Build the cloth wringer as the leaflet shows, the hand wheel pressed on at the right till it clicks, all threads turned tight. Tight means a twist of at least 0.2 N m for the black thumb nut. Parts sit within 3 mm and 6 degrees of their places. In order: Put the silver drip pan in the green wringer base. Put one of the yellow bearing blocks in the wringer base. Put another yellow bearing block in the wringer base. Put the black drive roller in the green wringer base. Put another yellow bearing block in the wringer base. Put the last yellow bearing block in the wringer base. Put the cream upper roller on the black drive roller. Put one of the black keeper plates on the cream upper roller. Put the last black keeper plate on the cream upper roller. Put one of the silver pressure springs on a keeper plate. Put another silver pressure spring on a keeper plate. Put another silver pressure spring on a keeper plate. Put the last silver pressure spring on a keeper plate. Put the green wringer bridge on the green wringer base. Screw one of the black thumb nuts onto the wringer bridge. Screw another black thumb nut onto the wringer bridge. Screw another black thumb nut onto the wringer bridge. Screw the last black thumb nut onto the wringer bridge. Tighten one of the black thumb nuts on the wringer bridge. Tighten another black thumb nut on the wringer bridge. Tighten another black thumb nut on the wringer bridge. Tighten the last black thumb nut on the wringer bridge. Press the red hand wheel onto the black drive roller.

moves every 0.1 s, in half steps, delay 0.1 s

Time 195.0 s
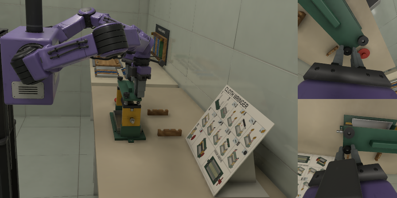C519 R498605561500600500461500592024e474538482 L486605623500600500425500566026e422539676

R500500500500628500500 L500500498500628500500e505534511
R498500500500632500490 L500500498498632500500
R498500500500632500500e476452521 L500500498498634500500e503538512
R499500502500632500500 L500500498498634500500
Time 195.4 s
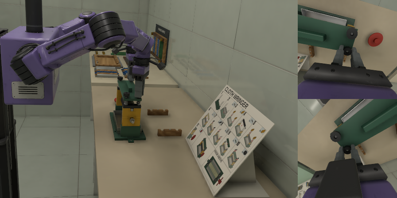C519 R498605561500600500533500595024e471531484 L486605623500600501488499599026e423544677

R499500502500632500500 L500500498498634500500e504538509
R499500502500632500500 L500500498498634500500
R500500502500632500500e469454533 L500500500498634500500
R500500502500632500500 L500500500498634500500
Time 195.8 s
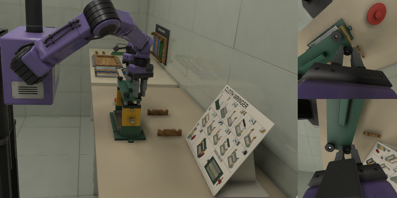C519 R498605561500600500589500546024e467522489 L486605622500600501560499580026e423550679

R501500504500632498500 L500500500500632500500e503534505
R501500504500632498500 L500500500500632500500
R501500504500632498500e462462545 L500500500500632500500e505534503
R501500504500632498500 L500500500500634500500
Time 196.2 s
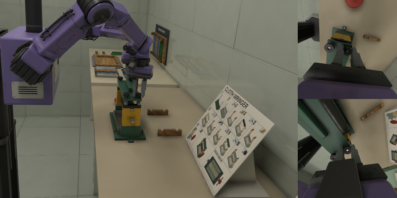C519 R498605561500600500596500471024e461515495 L486605622501600500599499515026e424555679

R503500503500632498500 L500500500500632502500e506532500
R503500503500632498500 L500500500500632502500
R503500503500632498500 L500500500500632502500e508532498
R503500503500632498500 L500500500500634500500
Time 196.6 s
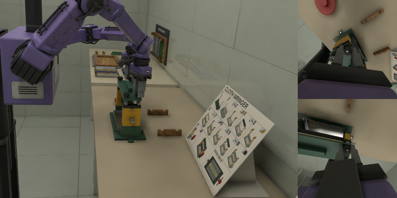C519 R497605561499600500549500413024e454509503 L486605622500600500582500442026e425560680

R502500501500632498500 L500500500500634500500e506534499
R504500501500632498500 L500500500500632500500
R504500501500632498500 L500500500500632500500e505534497
R504500501500632498500e467496548 L500500500500632500500
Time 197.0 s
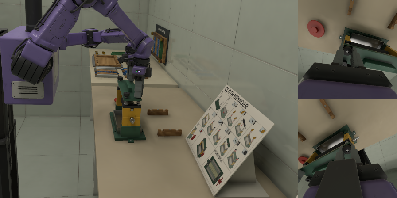C519 R497605561499600500475500403024e446505512 L486605622500600500518500402026e426566679

R504500501500632498500e480498528 L500500500500632500500e507538494
R504500499498632499500e488498519 L500500500500632500500
R504500499498624500500e491500515 L500500500500626500500
R504500499498588500500 L500500500500590500500
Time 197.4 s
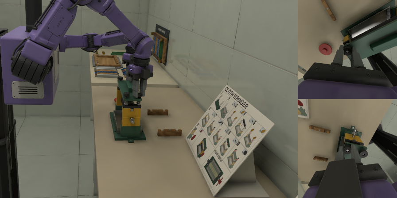C519 R497606561500600500415500448024e442505518 L486605622500600500445500417026e427572678

R502500500500548498500
hold
hold
L500500500502502500500
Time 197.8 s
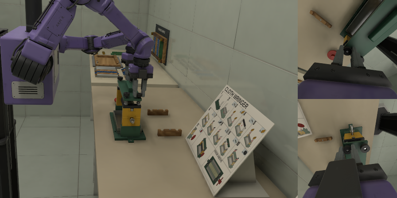C519 R498606561500600500403500476024e441505520 L486605622500600500423500437026e427575678

hold
hold
R502500500498454500510e519502477 L500500500500454500510
R502500500498408500500 L500500500500408500508
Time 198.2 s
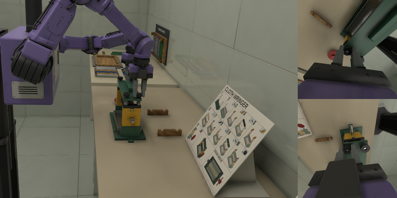C519 R498606561500600500403500475024e441505520 L486605622500600500423500437026e427575678

R502500500500374500500 L500500500500372500500e494464508
R500500498500362500500 L500498500502362500500
R500500498500360500500 L500498500500360500500e493464506
R500500500500360500500 L500498500500360500500
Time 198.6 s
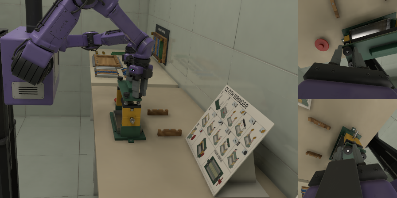C519 R498606561500600500442500419034e447506512 L486605622500600500482500402034e426570679

R500500500500362500500 L500500500500358500500e495468503
R500500500500362500500e549530440 L500500500500358500500
R500500500500360500500 L500500498500358500500
R500500500500360500500 L500498498500358500500e494466501
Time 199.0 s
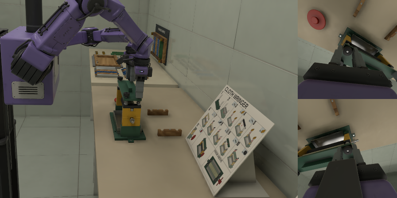C519 R498606561500600499519499402034e454509503 L486605623500600500560500420034e425564679

R500500500500360500500 L500498500500358500500
R500500500500362500500e543546452 L500500500500358500500e496470499
R500500500500362502500 L500500502500358500500
R502500500500362500500 L500500500500360500500e497470497
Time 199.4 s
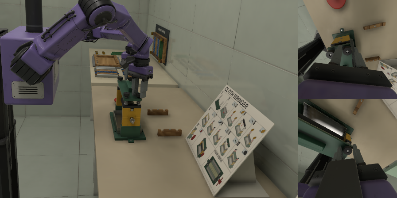C519 R498606561500600500584500446034e462516494 L486605622500600500599500489034e425558679

R502500500500362500500 L500498500500360500500
R500500500500360500500e533552467 L500500498500360500500e495470497
R500500500500360500500 L500500500500358500500
R500500500500360500500 L500500500500358500500e495468495
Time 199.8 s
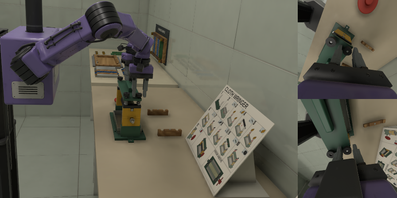C519 R498606561500600500597500524034e468524487 L486605622500600500576499565034e424552679

R500500500500362500500 L500498500500358500500
R500500500500362500500e524554479 L498498500500358500500e497470495
R500500500500360500500 L498498500500358500500
R500500500500360500500 L500500500500358500500
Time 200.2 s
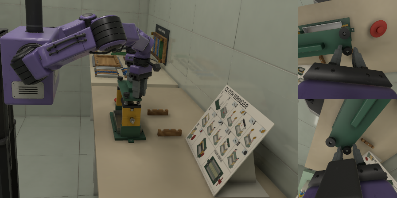C519 R498606561500600500549500587034e472533484 L486605622500600501503499600034e423547678

R500500500500360500500e519552487 L500500500500360500500e494466491
R500500498500368500500 L500500500500366500500
R500500498500406500500 L500500500500404498500
R500500500500456500482 L500500500500456498482
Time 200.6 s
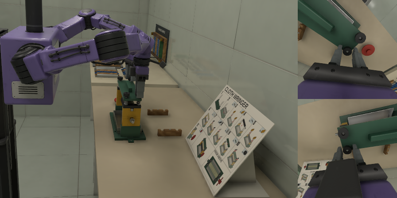C519 R498606561500600500473500596034e476542481 L486605622500600500431499572034e422541676

R500500500500524500500 L500500500500524500500e501510504
R500500500500580500500 L500498500498580500500
R500500500500614500500e487462507 L500498500500614500500e505534511
R498500500500628500500 L500498500500628500500
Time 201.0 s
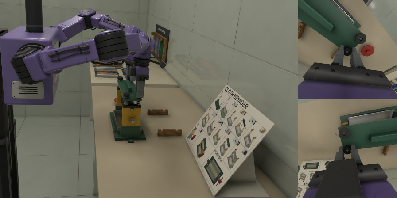C519 R498606561500600500487500599024e476542481 L486605623500600500441500581024e422541676

R498500500500632500500e483456513 L500498500500632500500e505536511
R499500502500632500500 L500498498500632500500
R499500502500632500500e480454520 L500498498500632500500e506534507
R499500502500632500500 L500498500500632500500
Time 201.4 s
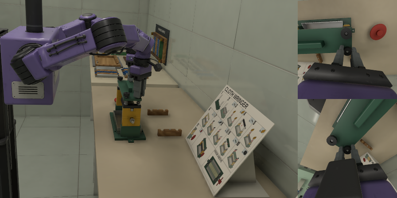C519 R498606561500600500559500581024e473534483 L486605623500600500514500599024e423546678

R500500502500632500500e477454524 L500498498500632500500e505534505
R500500502500632500500 L500498498500632500500
R500500502500632500500e473452530 L500498500500634500500
R501500504500632500500 L500498500500634500500
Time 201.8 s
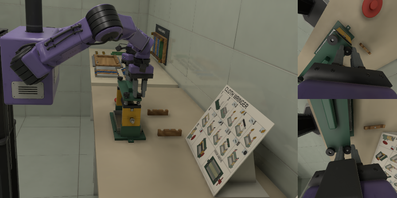C519 R498606561500600500598500518024e469526486 L486606622500600500579500562024e424552679

R501500504500632500500e468454537 L500498500500632500500e505532503
R501500504498632500500 L500498500500632500500
R503500503498632500500e463458542 L500498500500632500500
R503500503500632500500 L500498500500632500500
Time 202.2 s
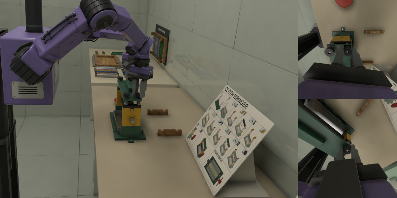C519 R497606561500600500583500445024e464518492 L486606622500600500599500489024e424557679

R503500503500634498500e460462545 L500498500500632500500e506532499
R503500503500634498500 L500498500500634500500
R502500501500632498500 L500498500500634500500e506534499
R502500501500632498500 L500498500500632502500
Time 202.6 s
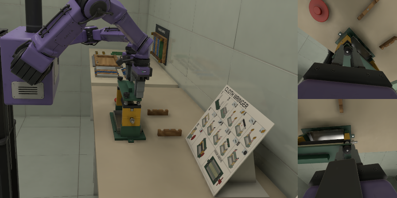C519 R497606561499600500521500402024e457512499 L486606622501600500564500423024e425562680

R504500501500632498500e467478539 L500498500500632500500e507534496
R504500501500632498500e455478559 L500498500500632500500
R504500501498632499500 L500498500500632500500
R504500501498632499500 L500498500500632500500
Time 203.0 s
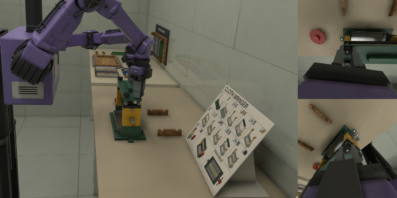C519 R497606561499600500448500415024e451507507 L486606622500600500492500400024e426568679

R504500499498632499500e454490563 L500498500500632500500e506536492
R504500499498626499500e470494543 L500498500500626500500
R502500500498590499500 L500498500500590500500
hold
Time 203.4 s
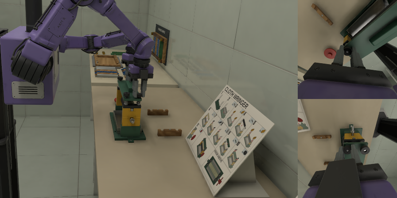C519 R498606561499600501404500473024e443505517 L486606622500600500427500432024e427574678

L500498500500518500500
hold
hold
hold
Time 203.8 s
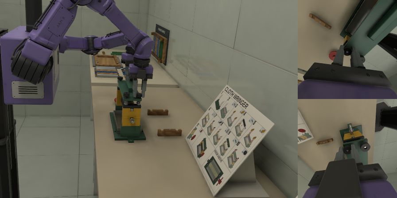C519 R498606561500600500401500486024e442505519 L486606622500600500418500443024e427575677

R502500500498454499510e517504477 L500498500500452500510
R502500500498406500500 L500498500500406500500
R502500500500370500500 L500498500500372500500
R501500498500360500500 L500500498500360500500e492466508
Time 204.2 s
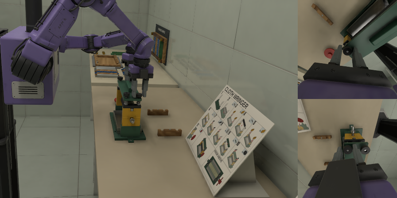C519 R498606562500600500410500457034e444505516 L486605623500600500440500420034e427573678

R500500498500358500500 L500500500500358500500
R498500500500358500500e548526438 L498500500500358500500
R498500500500358500500 L500500500500358500500
R500498500500358500500 L500500500500356500500
